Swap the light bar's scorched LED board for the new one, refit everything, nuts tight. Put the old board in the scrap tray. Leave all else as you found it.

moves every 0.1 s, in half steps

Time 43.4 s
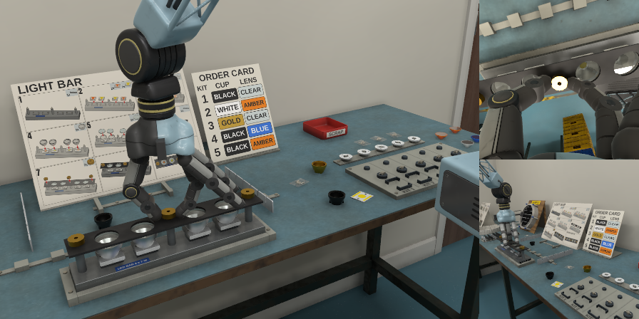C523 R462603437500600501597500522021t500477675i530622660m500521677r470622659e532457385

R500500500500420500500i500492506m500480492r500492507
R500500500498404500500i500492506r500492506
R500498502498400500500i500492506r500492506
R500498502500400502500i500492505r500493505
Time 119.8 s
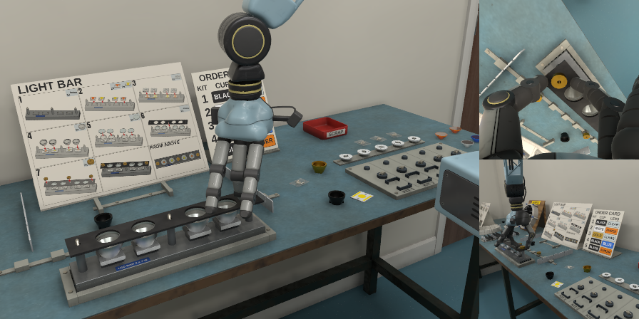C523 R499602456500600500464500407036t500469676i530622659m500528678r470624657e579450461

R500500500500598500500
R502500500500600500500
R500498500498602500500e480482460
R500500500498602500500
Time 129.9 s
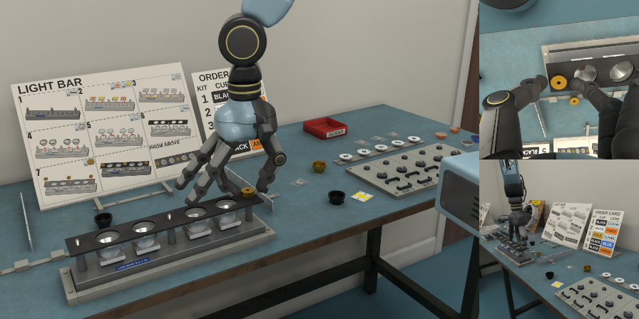C523 R499602456500600500403500477036t500469676i530618663m500528678r470625657e572444448

R500500500500602500500i500505496
R502498500500602500500i500505496
R500500500500602500500
R500500500498602500500
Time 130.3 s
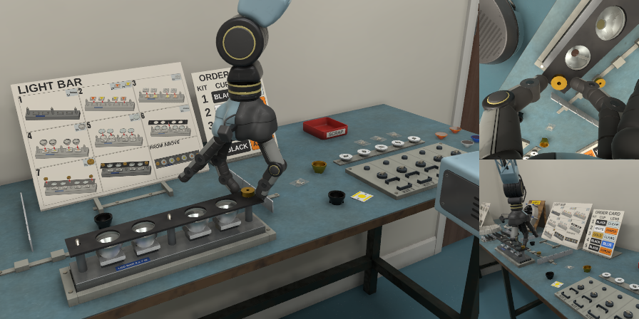C523 R499603456500600500414500552036t500469676i530623658m500528678r470625657e567442439

R500500500498604500500
R500500498500606498500i500502498
R500500498500606498500
R500500500500606500500
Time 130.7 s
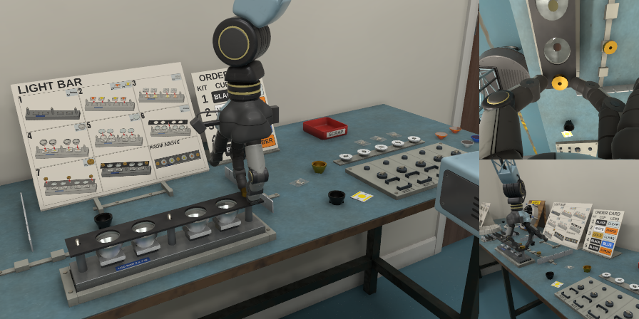C523 R499603456500600499477501597036t500469676i530623659m500528678r470625657e562441430

R502500500500608500500
R500500500500608498500i500503497
R500500500500608498500
R500500500502606498500
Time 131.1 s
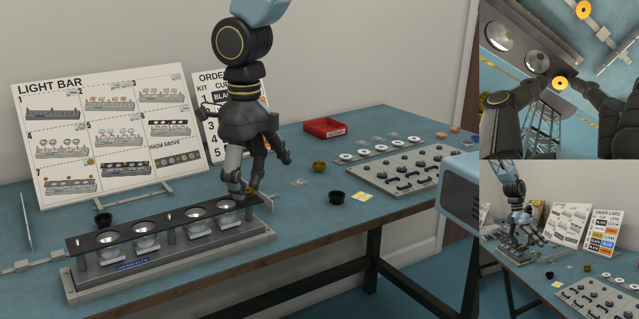C523 R499602456500600499555501583036t500469676i530623659m500528678r470625657e557440420

R502500498502606500500
R500500498500608500500e479504458
R500500502500606500500
R500500502500602498500
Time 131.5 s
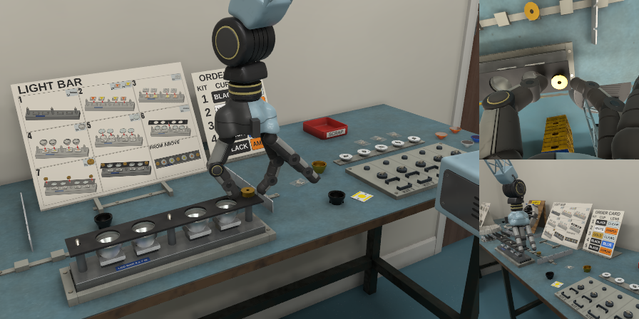C523 R499602456499600500598501518036t500469676i530622659m500528678r470625657e552441410

R500500498500602498500
R500500500500602498500
R500500500502576500500
R500500500502534500500
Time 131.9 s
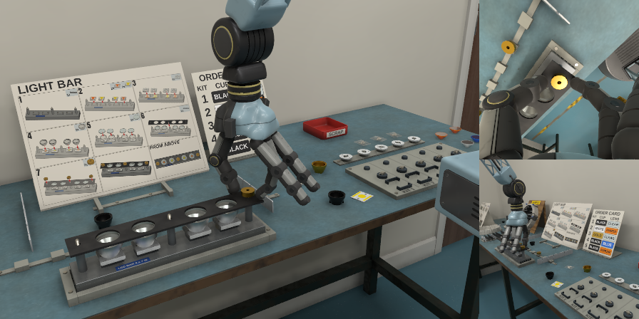C523 R498602456500600500587500450036t500469676i530622659m500528678r470625657e546444401

hold
hold
Ri500502498
R500502500t500504500m500497500
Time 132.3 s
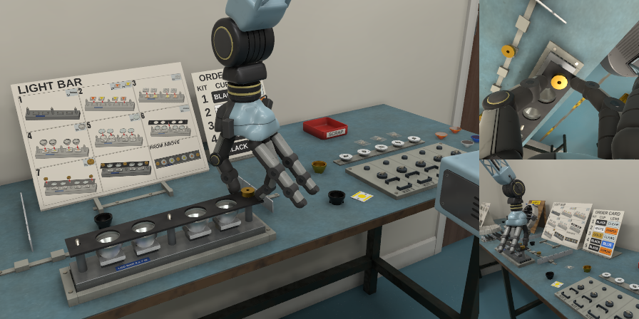C523 R498602456500600500585500448036t500469676i530622660m500528678r470625657e546444400

Rt500505500m500493500
R502502500i500503497m500491500
Rt500505500m500496500
Rt500505500
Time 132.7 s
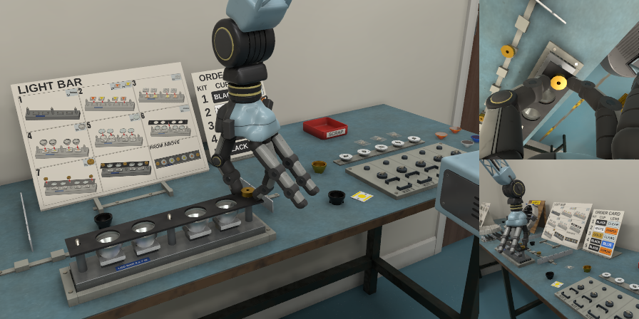C523 R499603456500600500585500448025t500474676i530621660m500522678r470625657e546444400

R500502500500498500500t500501500
R500502500500496500500t500504498i500502498m500491497r500498501
R500502500498488500500t500508497i500499501m500483494r500495505
R500502500500454500500t500512495i500495504m500478492r500493506
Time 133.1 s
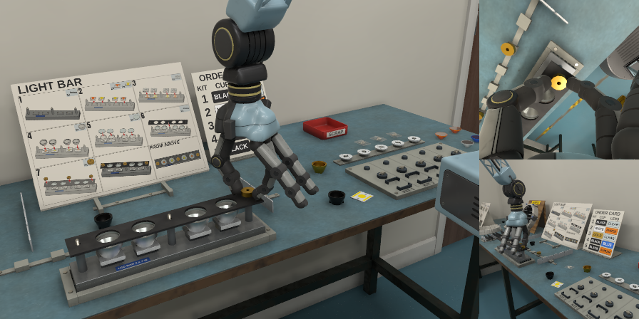C523 R499603456500600500589500455021t500476675i530619662m500521677r470622660e546444401

R500500500500416500500t500512496i500493506m500480493r500492506
R500500500500398500500i500492506r500492506
R500500500500396500500i500493505r500492506e526490551
R500500500500396500500i500495503m500480492r500492505
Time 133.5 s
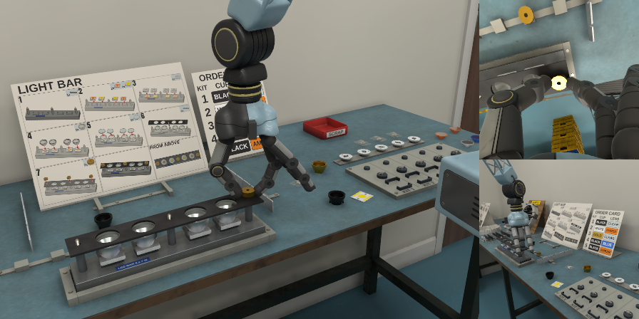C523 R499603456500600500596500527020t500476675i530608670m500520677r470612667e551442410

R498500500500394500500r500492505
R498498500500392500500i500501499r500492505
R498498500500392502500r500492505
R498500500498392502500r500492505
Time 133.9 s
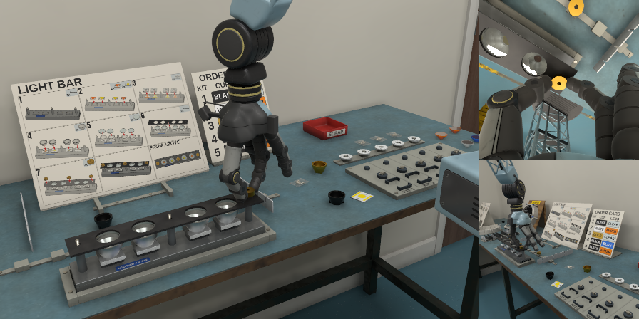C523 R499603456500600501547500588020t500477675i530603673m500520678r470602673e556441419

R498498500498392500500
R498498500500392500500
R498498498500392502500
R498498498498392502500
